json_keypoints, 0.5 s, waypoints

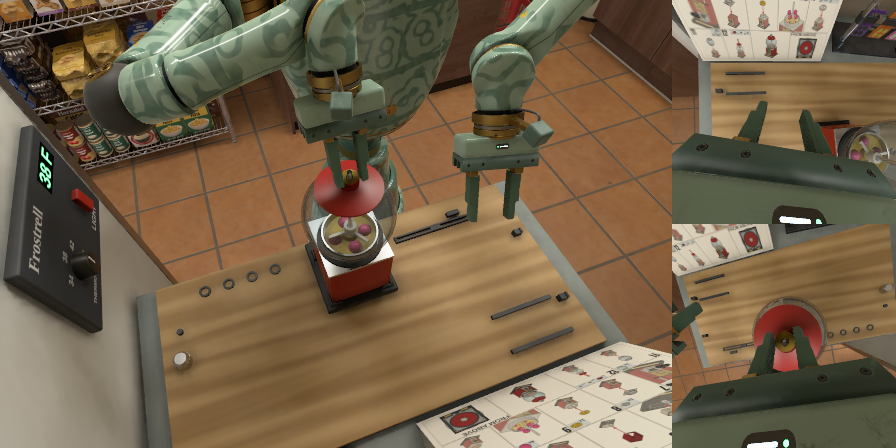R 425 -186 333, 37 0 -93, -1 -100 0, 27. L 518 10 260, 55 -16 -82, -27 -96 0, 46. Base. Camera 787 -321 792, -53 16 -84, 34 94 -4
{"right": {"points": [380.7, -185.5, 444.2, 425.4, -162.7, 332.8, 425.1, -209.3, 332.9]}, "left": {"points": [452.6, 28.9, 358.5, 509.4, -21.6, 260.0, 527.3, 42.0, 259.9]}, "base": [0.0, 0.0, 0.000]}

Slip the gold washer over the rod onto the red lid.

{"right": {"points": [380.2, -185.5, 443.8, 425.0, -153.4, 332.3, 424.6, -218.7, 332.4]}, "left": {"points": [452.9, 28.7, 358.5, 509.7, -21.8, 260.0, 527.6, 41.9, 259.9]}}
